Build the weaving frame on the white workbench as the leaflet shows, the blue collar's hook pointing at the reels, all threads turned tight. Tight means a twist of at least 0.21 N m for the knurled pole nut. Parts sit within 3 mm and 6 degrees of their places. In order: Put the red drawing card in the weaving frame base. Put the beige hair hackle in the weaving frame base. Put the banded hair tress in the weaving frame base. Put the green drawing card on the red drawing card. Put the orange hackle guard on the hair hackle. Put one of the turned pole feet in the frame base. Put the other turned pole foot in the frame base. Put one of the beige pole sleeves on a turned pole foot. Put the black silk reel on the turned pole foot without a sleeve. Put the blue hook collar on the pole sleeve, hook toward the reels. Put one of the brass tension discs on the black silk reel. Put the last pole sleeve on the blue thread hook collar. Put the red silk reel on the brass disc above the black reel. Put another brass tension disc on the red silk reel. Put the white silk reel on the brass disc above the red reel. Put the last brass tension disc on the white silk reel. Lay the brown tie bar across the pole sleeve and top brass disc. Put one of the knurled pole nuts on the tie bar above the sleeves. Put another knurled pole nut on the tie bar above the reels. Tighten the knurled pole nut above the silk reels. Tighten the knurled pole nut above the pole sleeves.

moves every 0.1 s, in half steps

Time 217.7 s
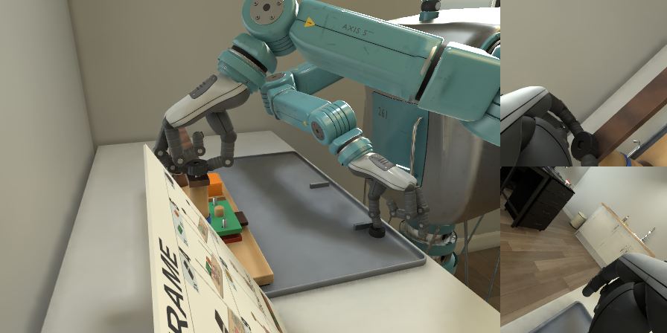C522 R565584393516597482563476427047t518505624i515590626m506544574e517542485 L481548366500600499596500529013t516473607i517435608m507455563e569518343

R472510493t497498500
R468510494t496497500
R468510494
R473510494t496496500
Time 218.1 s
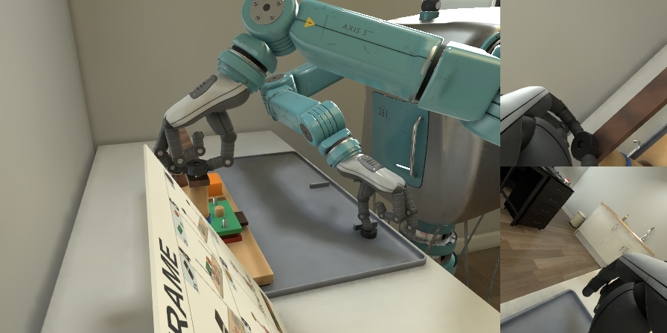C522 R559584391516597482563476426045t517507624i515590626m506544574e518542485 L481548366500600499596500529013t516473607i517435608m507455563e569518344

R480508496t496495500
R490506498t496494500
R494502500
R497490500t497495500e493484501
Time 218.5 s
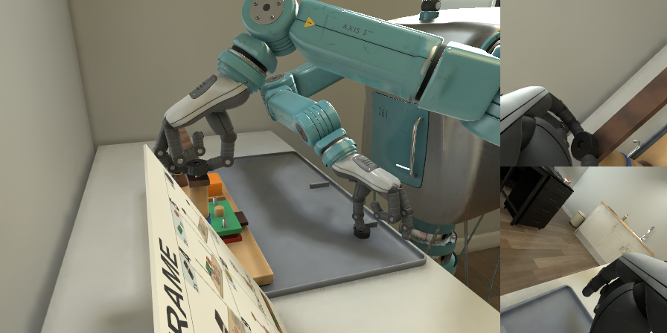C522 R558584391516597482563476427050t513502625i515590626m506544574e518542485 L481548366500600499596500529013t516473607i517435608m507455563e569518343

R499478501e490476501
R499480501t501500500
Rt502503500
R500498500t503503500
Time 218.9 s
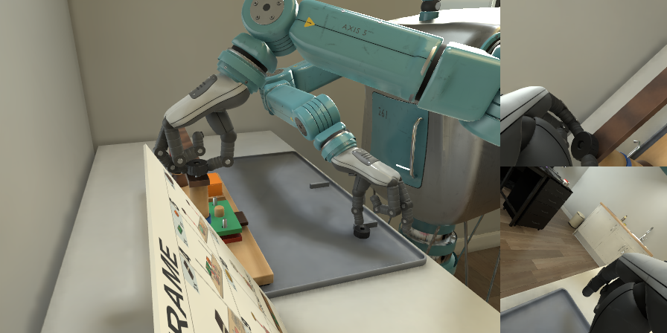C522 R557581391516597481563475427050t514502625i515590626m506544574e516539485 L481548366500600499596500529013t516473607i517435608m507455563e569518343

Rt502502500
hold
R499498501501498501500t500501499i500495493
R497494503503494503500t500506493i500490484
R494496508505488506500t500511486i501489483
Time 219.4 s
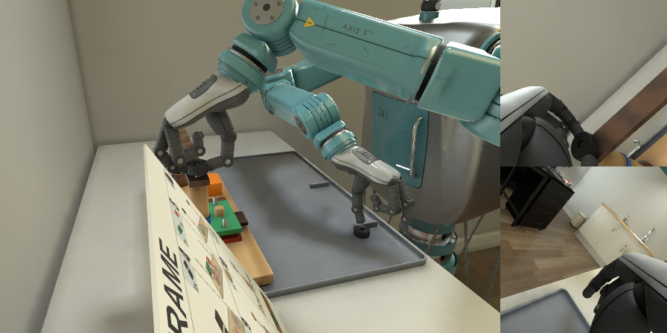C522 R557581391516597482564476427046t515504624i515586623m506544574e516539485 L481548366500600499596500529013t516473607i517435608m507455563e569518343

R491506517509480510500t501511483i501491488
R486514521512476513500t501509487i501497495
R488516522513474515500t500504494i500497499
R488516522513474515500t500503498i500499500
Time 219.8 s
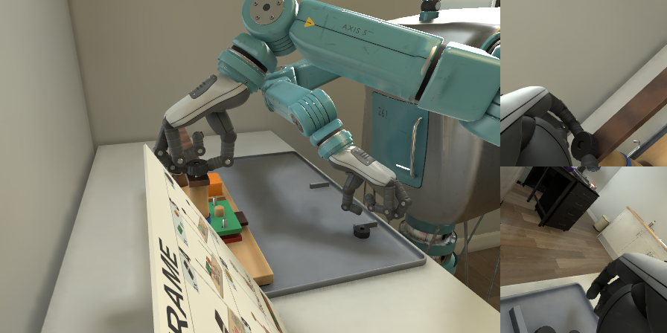C522 R555583395509599492577488438027t516517607i516575607m506544574e517537482 L481548366500600499596500529013t516473607i517435608m507455563e569518343

R488516522512474513500t500502499
R489514518509478513500t500504499i500497499m500500498
R492512512507484510500t500501500i500499500m499500500
R494510508504490507500i500501500m500500501
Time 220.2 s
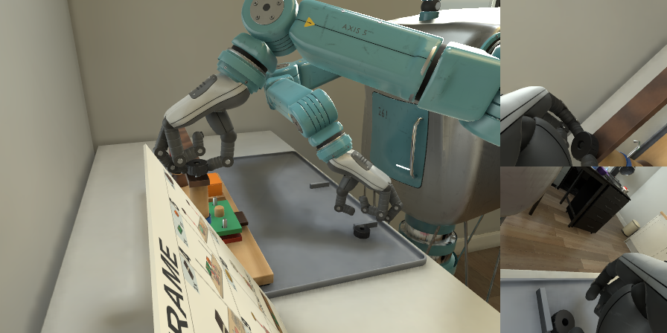C522 R552586399501600499587499450023t516520606i517573607m506544573e519535479 L481548366500600499596500529013t516473607i517435608m507455563e569518343

Ri500501500m500500501
Ri500501500
hold
hold
R500518500
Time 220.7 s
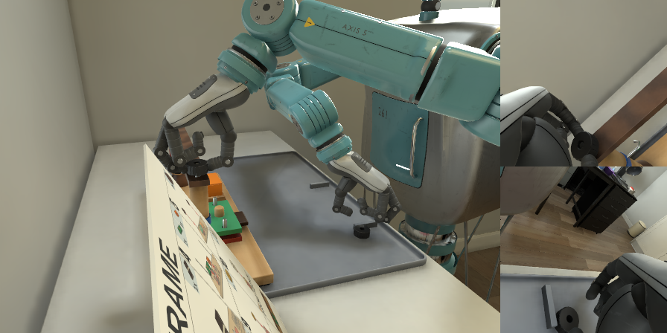C522 R552586400500600500588500452025t516520606i516574607m506544574e519535479 L481548366500600499596500529013t516473607i517435608m507455563e569518343

R500536500
R500544500
R500538500e504514499
R500522500
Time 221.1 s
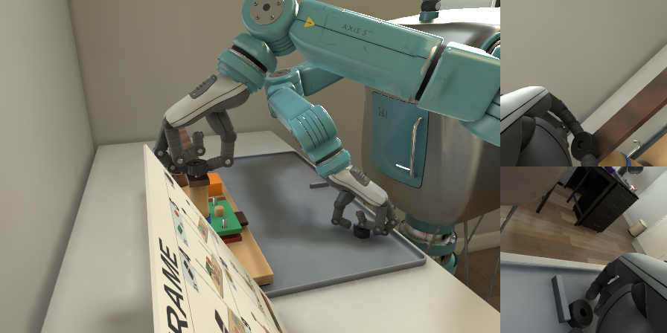C522 R552594400500600500588500452025t516520606i516574607m506544574e520539479 L481548366500600499596500529013t516473607i517435608m507455563e569518343

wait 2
Rt501502500i500498500
Rt501504500i501495500
hold
Ri500495501
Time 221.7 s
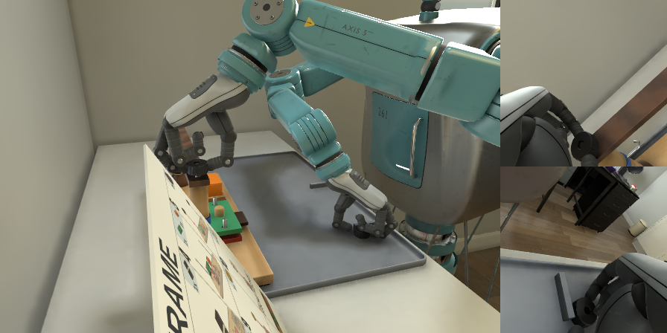C522 R552595400500600500588500452020t517522606i517570607m506544574e520539479 L481548366500600499596500529013t516473607i517435608m507455563e569518343

Rt500503500i500496501
Ri500495500
Rt501503500i501495500
Rt500499500i500499500
